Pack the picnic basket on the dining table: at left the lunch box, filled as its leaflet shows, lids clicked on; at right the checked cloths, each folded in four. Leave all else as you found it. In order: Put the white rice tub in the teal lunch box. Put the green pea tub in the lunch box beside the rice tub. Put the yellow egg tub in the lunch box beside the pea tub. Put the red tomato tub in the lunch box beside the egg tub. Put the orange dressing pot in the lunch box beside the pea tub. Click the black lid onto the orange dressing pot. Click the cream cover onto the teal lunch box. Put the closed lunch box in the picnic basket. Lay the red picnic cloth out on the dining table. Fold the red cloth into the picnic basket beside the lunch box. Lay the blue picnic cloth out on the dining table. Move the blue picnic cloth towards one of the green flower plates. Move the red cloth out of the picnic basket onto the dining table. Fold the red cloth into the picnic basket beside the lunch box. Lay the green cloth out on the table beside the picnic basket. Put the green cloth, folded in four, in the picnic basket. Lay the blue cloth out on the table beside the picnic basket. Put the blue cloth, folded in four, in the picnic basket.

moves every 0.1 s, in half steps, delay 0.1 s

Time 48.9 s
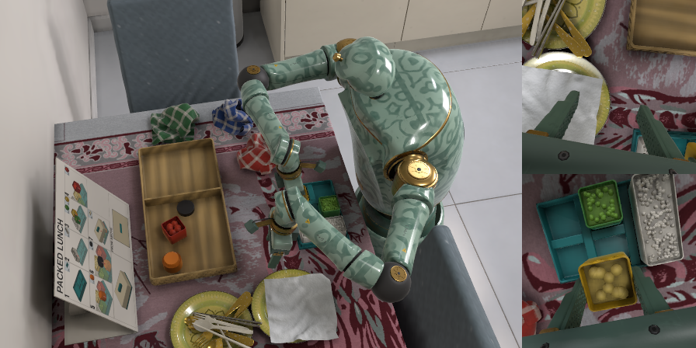C552 R526886529517598503519500402054e493834596 L501871475477597499496500600073e572835435

R528530496e504530489 L435498470499506514500
R517530497 L444498476499504512500e478522508
R508526500 L455498482499504512503
R504520501 L466498487
R502514502 L475496491499502506500
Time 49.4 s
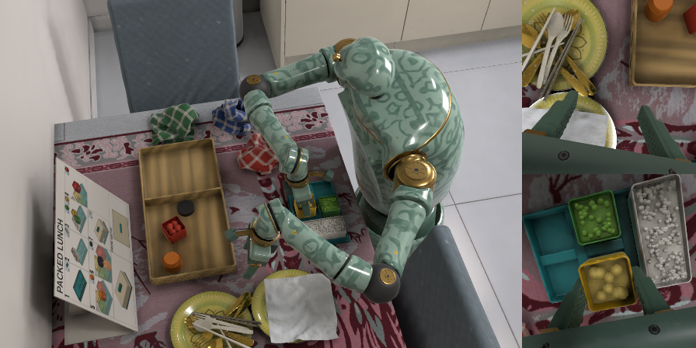C552 R530894529517598503518500402054e493840594 L487871468468595500500500600076e567839437

R500508502 L486498497
hold
L502498500500500502500
hold
hold
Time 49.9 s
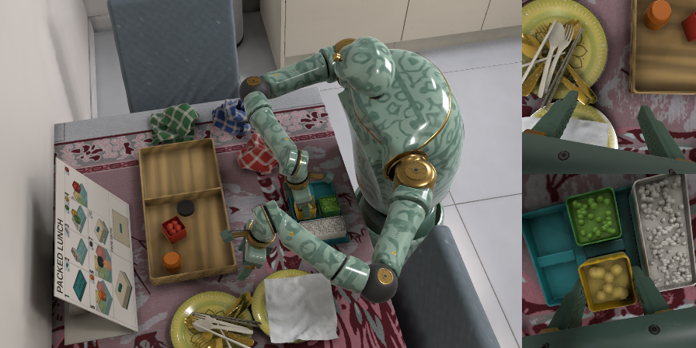C552 R530895529517598503518500402054e493841594 L485871468466594500501500600076e567840437

hold
R500500500
R500504500
R500508500
R500508500
R500506500
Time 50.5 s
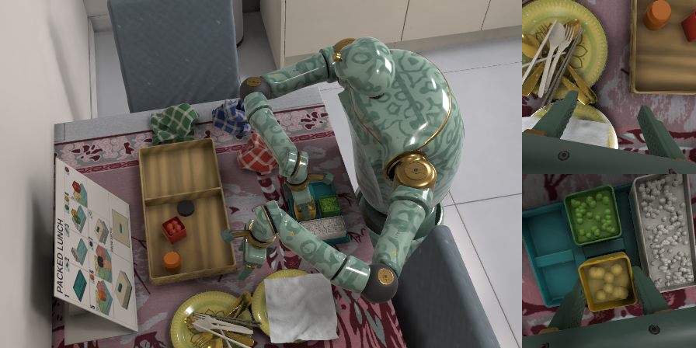C552 R530896529517598503518500402054e493842594 L485871468466594500501500600076e567840437

R502506500
R502508500
R502508500
R500506500
R500506500
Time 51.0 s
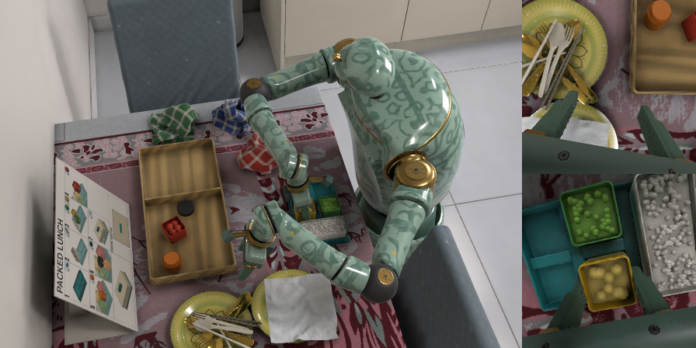C552 R530899528517598503518500402054e493843594 L485871468466594500501500600076e567840437

R500506502
R502506502
R502506500
R502498500
hold
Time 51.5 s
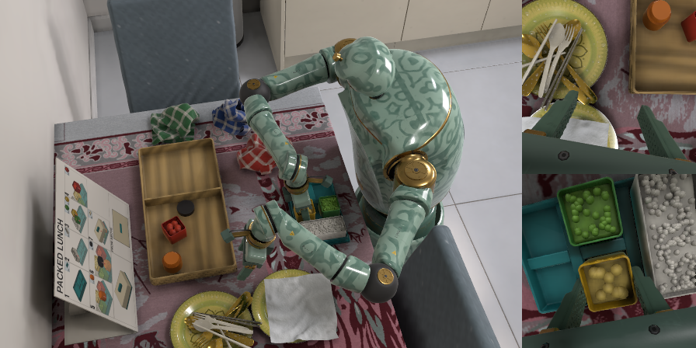C552 R530900529517598503518500402054e493844594 L485871468466594500501500600076e567840437

hold
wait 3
R500500500500500500510
R500500500500500500509
hold
hold
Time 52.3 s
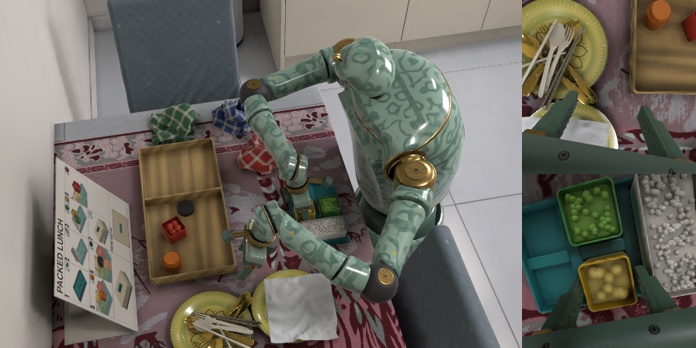C552 R530900528517598503518500402063e493844594 L485871468466594500501500600076e567840437

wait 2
R502490500
R502480500
R502472500
R500464502
R498456502
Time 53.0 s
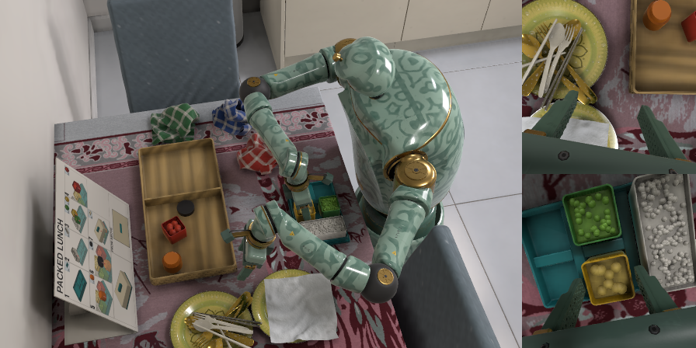C552 R530894529517598503518500402063e493840594 L485871468466594500501500600076e567840437

R492452500500498502500
R478458497497496505500
R462466496496496509503
R444476492496494511500
R429486489493490515500
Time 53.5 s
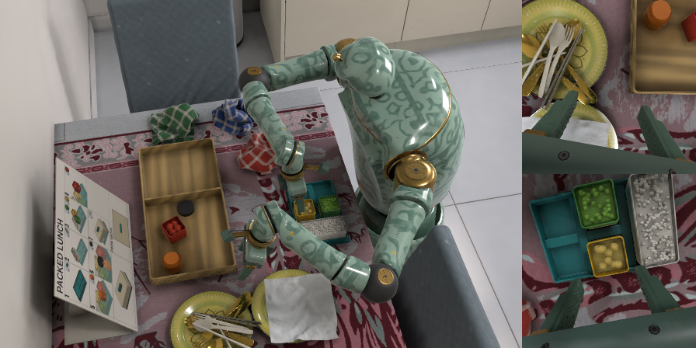C552 R521885528511599501522499402066e493831596 L485871468466594500501500600076e567840437

R415494488492488519500
R404498488492488521503e495490515
R401500487491488523500e495494515
R401502487489488522500
R401500485489488522500
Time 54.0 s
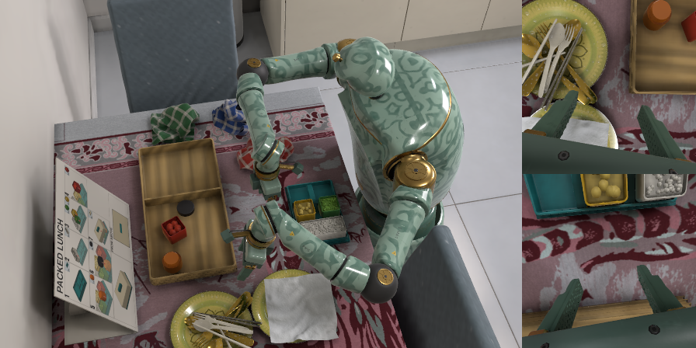C552 R496884524493600494533496406069e492827600 L485871468466594500501500600076e567840437

R401500485491488523503
R401500485491488525500
R401500485489488524500
R401500485489488522500
R401500485489488522503
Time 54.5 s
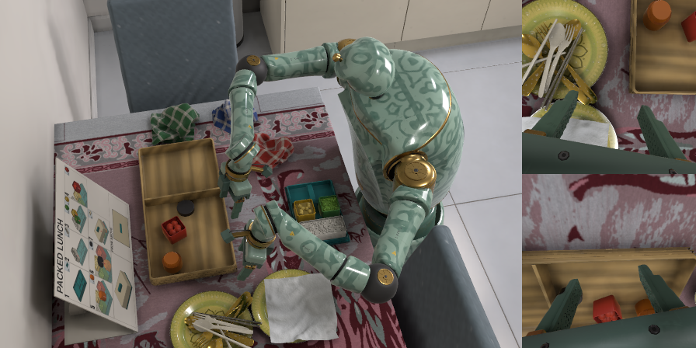C552 R469884521475595484545497411072e491828602 L485871468466594500501500600076e567840437

R403500486489488522500
R403500486489488522500
R415498486492488521500
R431498487492490517500
R449498491493494513500
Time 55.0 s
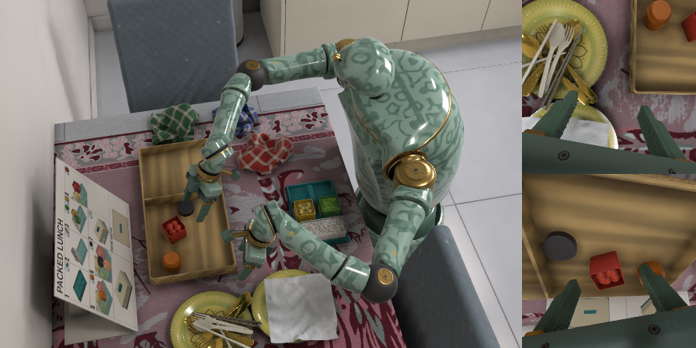C552 R445884518461588474555499416075e491832601 L485871468466594500501500600076e567840437

R464500494496496509500
R482500496497498505500
hold
hold
hold
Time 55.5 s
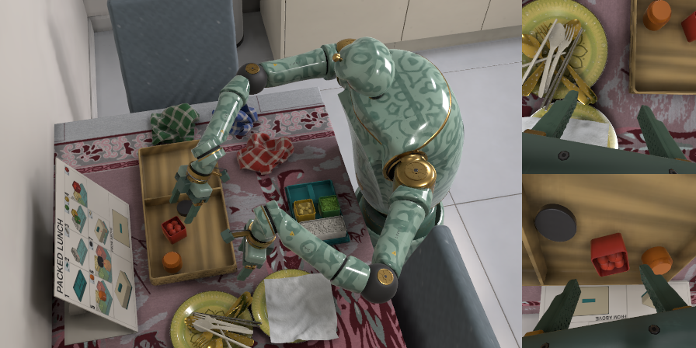C552 R440884517458586471556500417075e491833600 L485871468466594500501500600076e567840437

R498506498
R495514495500500500497
R491522492
R486526489500500502500
R482536488
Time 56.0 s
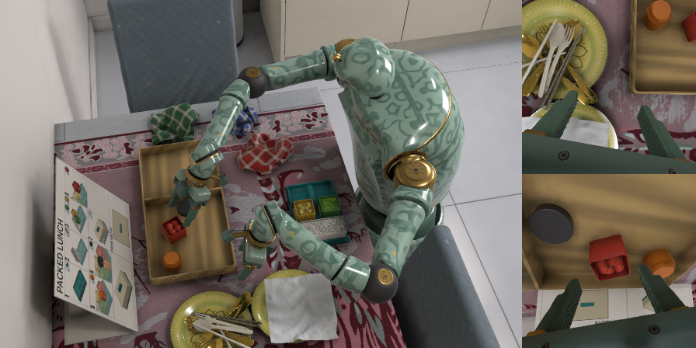C552 R438889515458586471556500417072e492837597 L485871468466594500501500600076e567840437

R483542486
R483540486
R484532488
R490524492
R495516495
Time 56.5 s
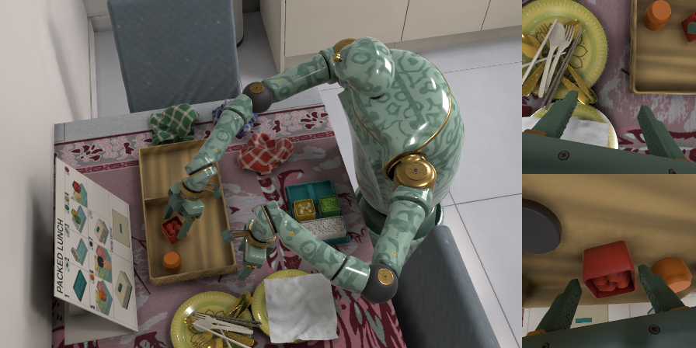C552 R434899512457586471556500417072e496843589 L485871468466594500501500600076e567840437

R497508497
hold
hold
hold
R502498500500500500494
hold
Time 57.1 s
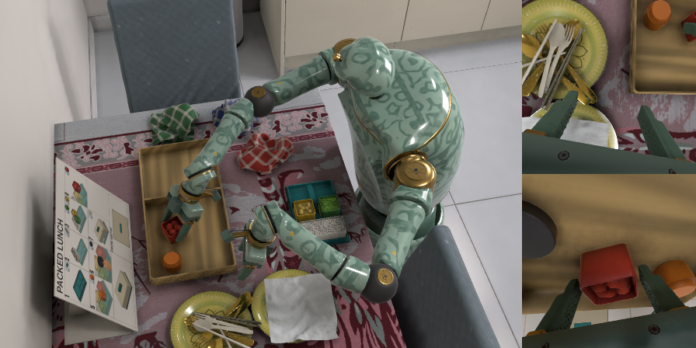C552 R433900512457586471556500417070e497844588 L485871468466594500501500600076e567840437

hold
R500498500500500500494
hold
R502498502500500500494
R502498502
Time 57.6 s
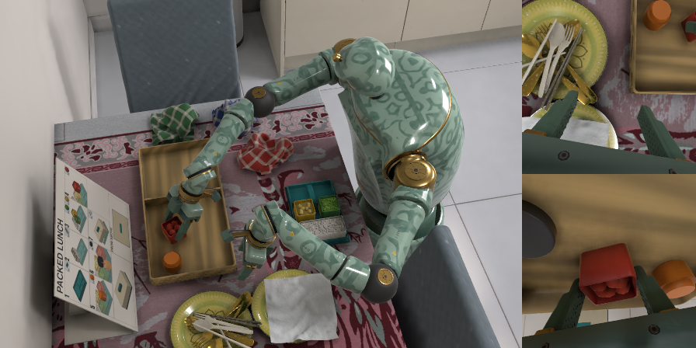C552 R433900511457586471556500417055e497844588 L485871468466594500501500600076e567840437

R500498502500500500494
hold
hold
R502498500
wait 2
R502490500
R504480501
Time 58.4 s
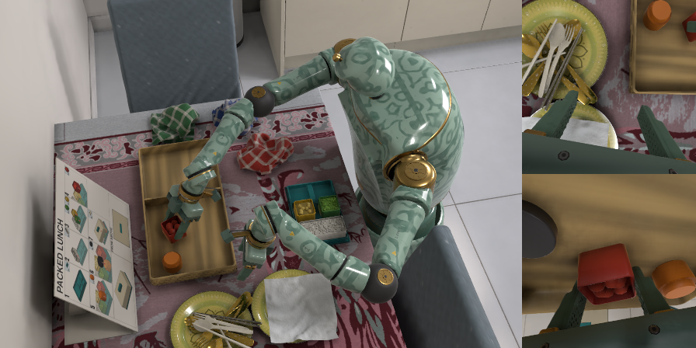C552 R433900512457586471556500417055e497844588 L485871468466594500501500600076e567840437

R503470503
R505462503
R511454504500498500500
R517450508e488476528
R530454514500494500500
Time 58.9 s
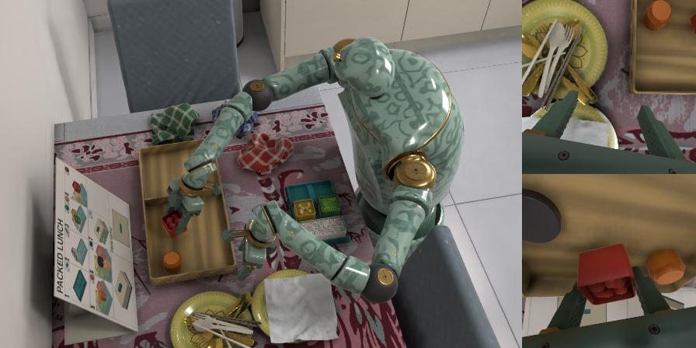C552 R435891512457586471557500418055e494838592 L485871468466594500501500600076e567840437

R541458519500490500500
R554468524500486500500
R569476529500482500500
R580484535500478498500
R588488539500476498500
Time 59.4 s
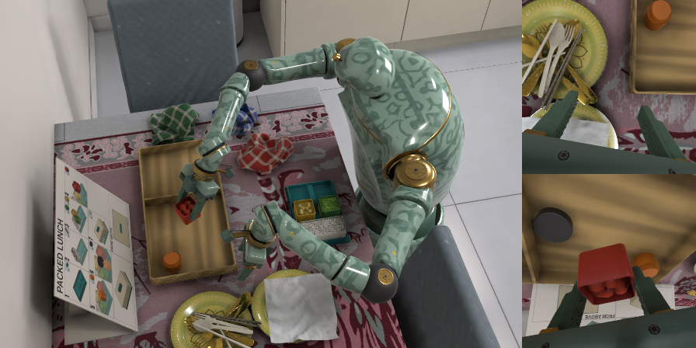C552 R449882518460585465566500425055e489832609 L485871468466594500501500600076e567840437

R592490538500476498500
R593492536502476498500
R591494536502474498500e496498550
R587496535500472500500
R583500532500470500500
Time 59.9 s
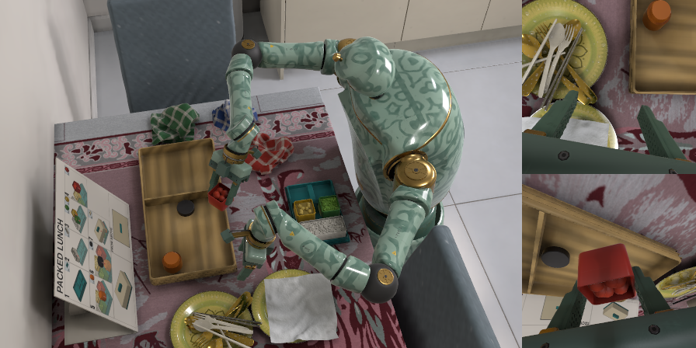C552 R473880527469585458581500442055e487830625 L485871468466594500501500600076e567840437

R580502529500468498500
R578506527502466498500
R576510526502464500500
R574510526500464500500
R574510526500464498500
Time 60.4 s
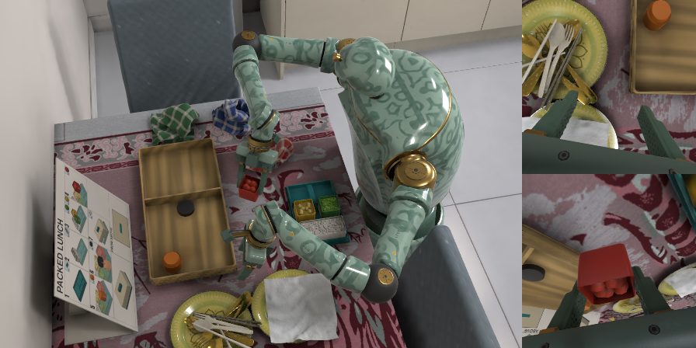C552 R494881535483585451595501469055e488830633 L485871468466594500501500600076e567840437

R574510526500464498500
R574510526500462500500
R572510526500464500500
R570512525500468500500
R563516522500474498500
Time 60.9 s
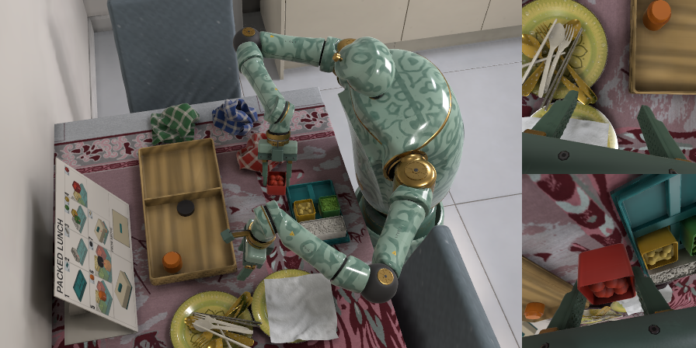C552 R513884541500585448600501501055e488832638 L485871468466594500501500600076e567840437

R557518518500478498500
R546524514500484500500e499494494
R535528509500490500500e500484490
R523528507e500490490
R513526505e500498490
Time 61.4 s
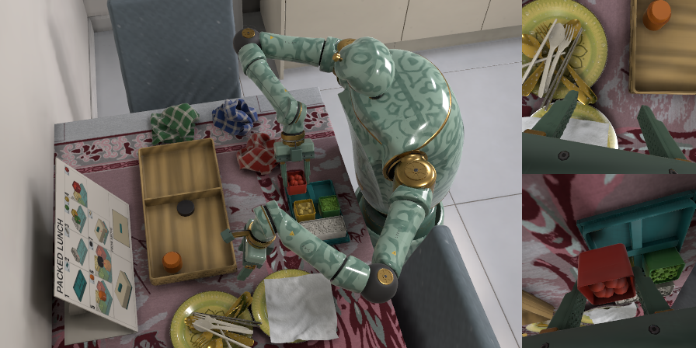C552 R525890545508585449599500517055e488832637 L485871468466594500501500600076e567840437

R507522504e500498492
R502516500e499496494
hold
hold
hold
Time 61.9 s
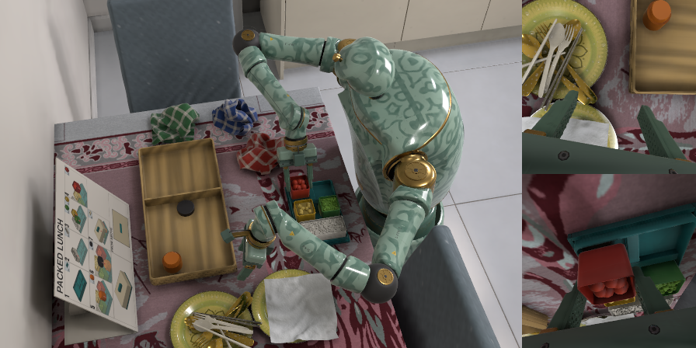C552 R527895545509586449599500517055e488831635 L485871468466594500501500600076e567840437

R502500500
R504502501
R504506501
R502506500e501496496
R500508500e502488492
R500508498e502488490
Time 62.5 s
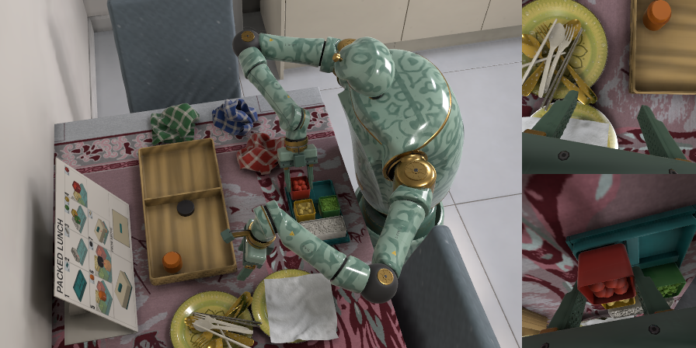C552 R527896545509585449599500517055e488830634 L485871468466594500501500600076e567840437

R502508500e502494492
R502506500e501500494
R502508502e501506496
R500508500e501508496
R502508500e498508500
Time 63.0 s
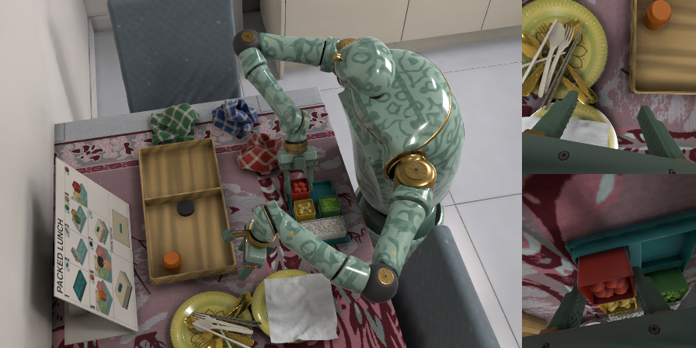C552 R527899545509586449599500517055e487831633 L485871468466594500501500600076e567840437

R502506500e501508496
R500506502
R500498500
hold
hold
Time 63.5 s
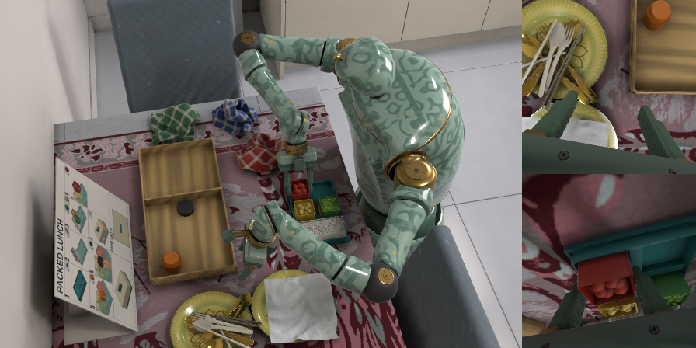C552 R527900545509586449599500517055e487831633 L485871468466594500501500600076e567840437

hold
hold
hold
R500500502500500500512
hold
hold
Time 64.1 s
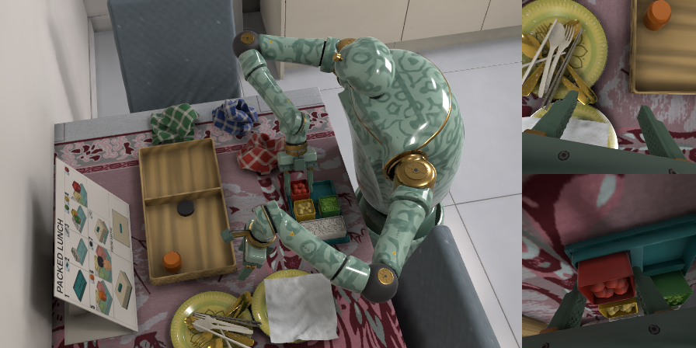C552 R527900545509586449599500517067e487831633 L485871468466594500501500600076e567840437

hold
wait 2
R502490500 L500500502
R502482500 L497500503
R502472500 L493502503
R502464500 L491502504
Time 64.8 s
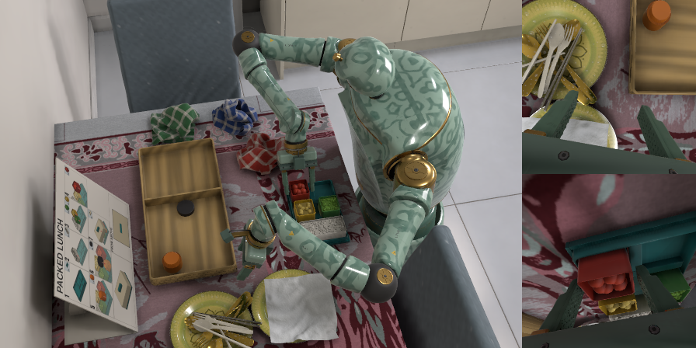C552 R527897545509586449599500517067e488829634 L485871468466594500501500600076e566840437

R500456500 L489504506
R498452500502502500500 L486504507
R493456503502508498500 L486504507
R485464503502514498500 L486504507500498502500
R476474505505518497500 L486504507
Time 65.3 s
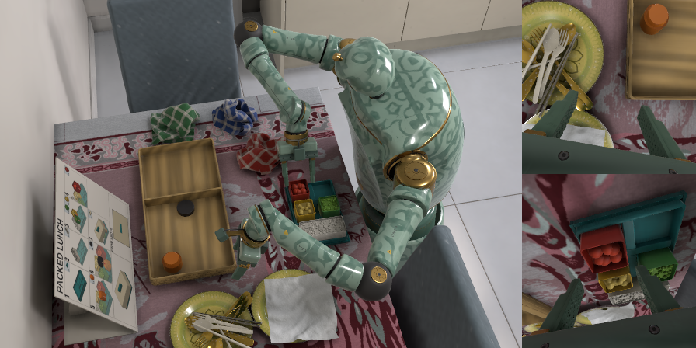C552 R526886546507586450599499513067e489821636 L481872470466594500501500600076e563841439

R470480506507524495500 L486502507
R466488507508528493500 L486504507
R461492508509532494500 L487504505
R459494510509534494500 L487504505
R459496510509532496500 L486504507500498500500
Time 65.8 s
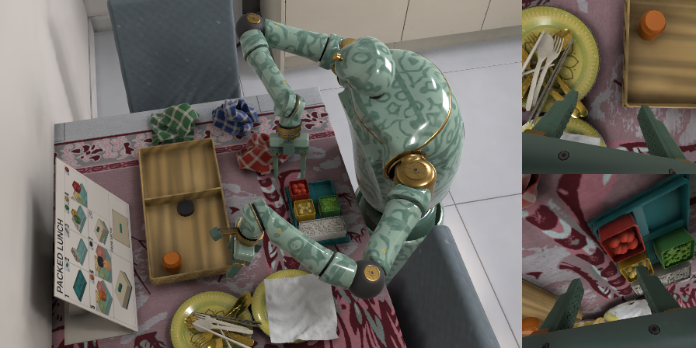C552 R516882548499589455599494487067e491818638 L477874472465594500500500600076e559841441

R459496512509532496500 L486504507
R459496512509534494500 L486504507
R459494510509534494500 L484504507
R461494510509532494500 L485504505
R461496512509532494500 L487504505500500502500
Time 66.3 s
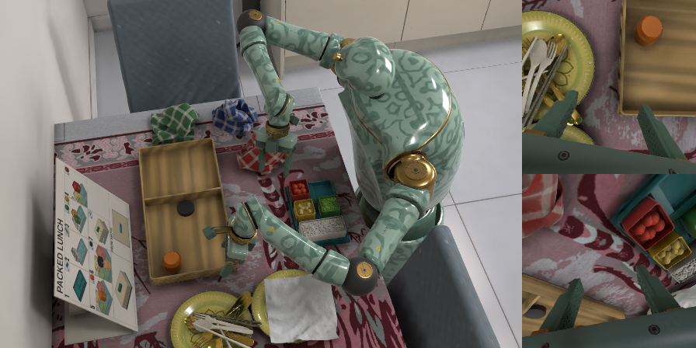C552 R505882551492593464590491457067e491816639 L473875473465594499499500600076e555842443

R461496512509534496500 L486504507
R461496510509534496500 L486502507
R461494510509534494500 L486502507500498500500
R461494510509532494500 L486504507
R461494512509532496500 L486504507
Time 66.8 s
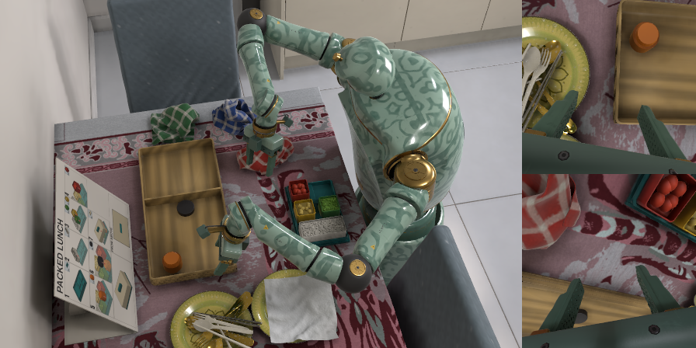C552 R494881554488596476571491431067e492814638 L469877475465594499498500600076e552843446

R463496511509534496500 L486504507
R461494510509534494500 L486502507500500502500
R461494510509532494500 L487502505
R463494513509532494500 L487504505
R463496511507532495500 L486504507
